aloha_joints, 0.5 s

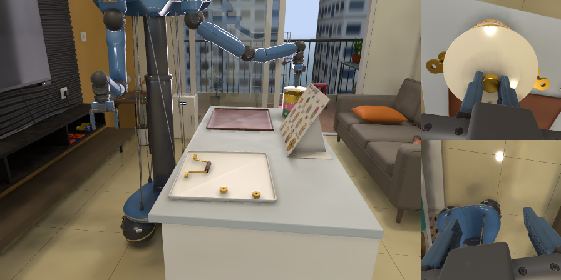R joints 9 4 111 0 -112 -9, 452 -271 927, 5 0 -100, 0 -100 0, 94. L joints 88 53 49 0 -102 -15, 108 845 1028, 1 0 -100, 95 -30 0, 25. Torso joints 747. Base. Camera 1941 -29 1361, -93 16 -34, 18 98 -1
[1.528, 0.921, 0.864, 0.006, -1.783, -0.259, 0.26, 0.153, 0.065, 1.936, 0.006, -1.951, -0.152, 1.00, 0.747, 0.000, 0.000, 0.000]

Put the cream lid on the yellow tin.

[1.528, 0.915, 0.859, 0.006, -1.772, -0.259, 0.00, 0.154, 0.065, 1.936, 0.007, -1.951, -0.153, 1.00, 0.747, 0.000, 0.000, 0.000]
